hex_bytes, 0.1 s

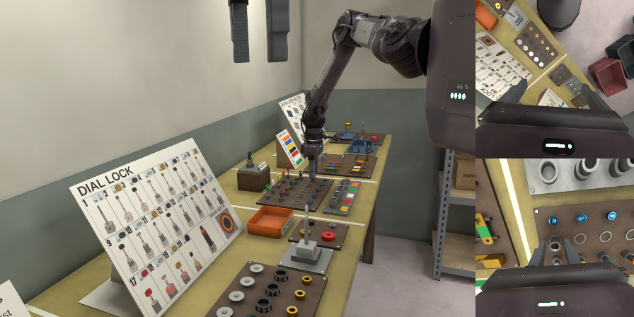R 265 439 1283, 0 100 0, -43 0 -90, 36. L 24 -5 448, 0 100 0, 31 0 -95, 110. Base. Camera 471, -2 27 96, 100 6 0

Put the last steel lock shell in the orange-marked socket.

800800800800800800FFF800800800800800800000800800800
